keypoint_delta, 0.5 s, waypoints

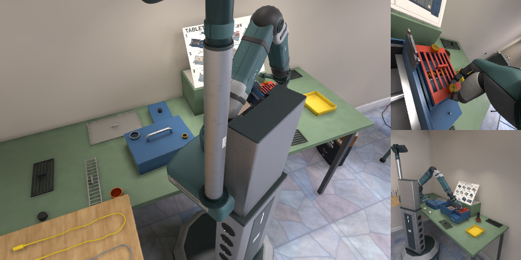R 411 804 1095, 2 100 -1, 59 -1 81, 9, tips 8 29 125, 21 61 126, 7 45 70. Base. Camera 960, -2 69 72, 100 3 0

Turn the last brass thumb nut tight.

R500500500497500495504500504t508495500i495505499m500500499 B500500500
